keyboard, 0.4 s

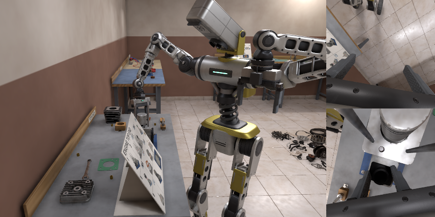R -121 530 1407, 13 97 -22, -85 0 -52, 46. L 311 249 784, 0 100 0, 73 0 -68, 110. Base. Camera 1431, 0 32 95, 100 0 0

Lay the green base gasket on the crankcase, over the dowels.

-
